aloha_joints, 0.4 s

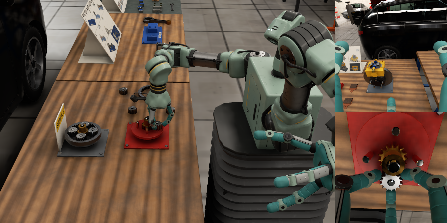R joints 82 33 -72 118 -140 133 -28, 424 -128 923, 1 0 -100, -46 -89 0, 35, tips 0 -26 145, 23 12 146, -21 12 146. L joints 166 19 69 108 30 143 114, 217 590 1301, 98 3 -19, 11 -89 44, 142, tips 0 82 147, 71 -41 147, -71 -41 147. Torso joints 303. Base. Camera 432 1140 1793, -3 -84 -54, -100 2 2
[2.906, 0.325, 1.207, 1.889, 0.532, 2.490, 1.986, 1.00, 0.000, 0.082, 0.147, 0.071, -0.041, 0.147, -0.071, -0.041, 0.147, 1.424, 0.579, -1.258, 2.057, -2.435, 2.316, -0.493, 0.25, 0.000, -0.026, 0.145, 0.023, 0.012, 0.146, -0.021, 0.012, 0.146, 0.303, 0.000, 0.000, 0.000]

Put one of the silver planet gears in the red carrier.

[2.907, 0.323, 1.206, 1.890, 0.530, 2.489, 1.986, 1.00, 0.000, 0.082, 0.147, 0.071, -0.041, 0.147, -0.071, -0.041, 0.147, 1.489, 0.657, -1.185, 2.073, -2.367, 2.323, -0.528, 0.22, 0.000, -0.025, 0.145, 0.021, 0.011, 0.146, -0.021, 0.011, 0.145, 0.303, 0.000, 0.000, 0.000]
